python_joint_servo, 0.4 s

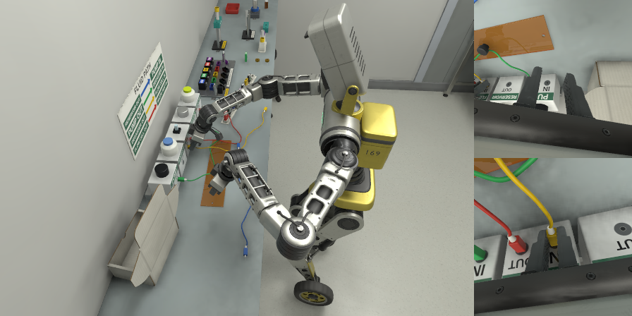R joints 78 5 -85 54 60 -68 45, 634 -18 47, 43 5 -90, -13 99 0, 13. L joints 96 74 -90 124 81 -73 34, 430 271 161, 41 -12 -90, 29 96 0, 32. Torso joints 410. Base. Camera 168 928 1047, 18 -66 -72, -97 -24 -3
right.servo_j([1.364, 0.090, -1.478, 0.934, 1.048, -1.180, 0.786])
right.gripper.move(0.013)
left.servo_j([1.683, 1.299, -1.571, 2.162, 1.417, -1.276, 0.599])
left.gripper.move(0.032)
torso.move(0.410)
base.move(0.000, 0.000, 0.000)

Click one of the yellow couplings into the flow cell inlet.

right.servo_j([1.361, 0.080, -1.474, 0.905, 1.035, -1.150, 0.776])
right.gripper.move(0.000)
left.servo_j([1.680, 1.293, -1.573, 2.150, 1.419, -1.274, 0.593])
base.move(0.001, 0.000, 0.001)
